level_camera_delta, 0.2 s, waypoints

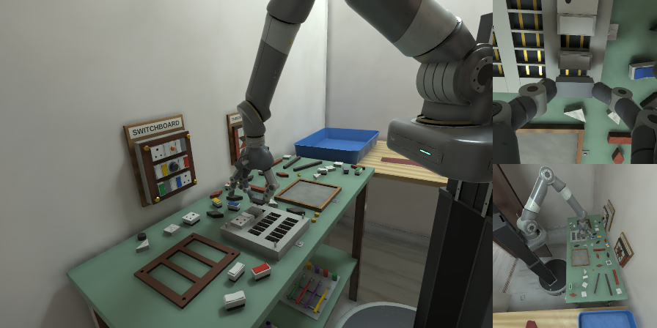R 11 379 768, -1 100 3, -79 -3 62, 39, tips 0 -33 176, 30 95 176, 0 30 178, -30 99 175. Base. Camera 1291, -2 33 94, 100 8 0

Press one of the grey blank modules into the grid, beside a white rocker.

R500502500500500500485t500513497i500500500m500480494r500500500
